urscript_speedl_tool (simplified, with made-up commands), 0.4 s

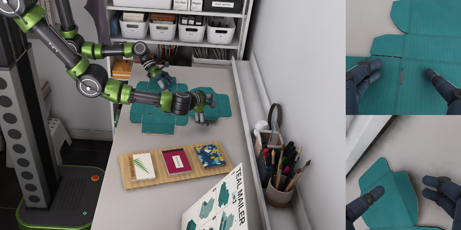R 202 871 1200, 51 79 33, -34 54 -77, 60, tips 0 -39 138, 12 38 138, -12 37 138. L 27 902 1463, 66 75 6, 0 8 -100, 73, tips 0 45 146, 12 -43 147, -12 -47 147. Base. Camera 923, 3 59 81, 100 -5 0

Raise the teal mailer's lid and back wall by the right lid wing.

right: speedl(in_tool([-0.050, -0.051, 0.051, 0.25, -0.16, -0.11]), a=5)
right: rq_move(135)
right: set_thumb([0.000, 0.000, 0.000])
right: set_index([0.000, 0.000, 0.000])
right: set_middle([0.000, 0.000, 0.000])
left: speedl(in_tool([0.001, 0.001, 0.001, 0.00, 0.00, 0.00]), a=5)
left: rq_move(75)
left: set_thumb([0.000, 0.000, 0.000])
left: set_index([0.000, 0.000, 0.000])
left: set_middle([0.000, 0.009, -0.002])
set_base([0.000, 0.000, 0.000])
